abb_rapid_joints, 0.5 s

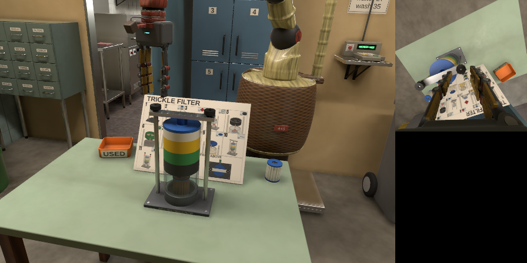R joints 41 35 15 64 0 65 167, 577 -483 370, 0 0 -100, -48 -88 0, 50. Torso joints 301. Camera 1337 -331 572, -92 -3 -40, -5 100 4
MoveAbsJ [41.5,35.4,15.2,63.7,-0.1,65.5,167.3], vmax, fine, tool0;
g_MoveTo 49.6;
Set_torso [301.5];

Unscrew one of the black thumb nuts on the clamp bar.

MoveAbsJ [41.5,36.2,16.1,64.1,-0.1,63.5,167.4], vmax, fine, tool0;
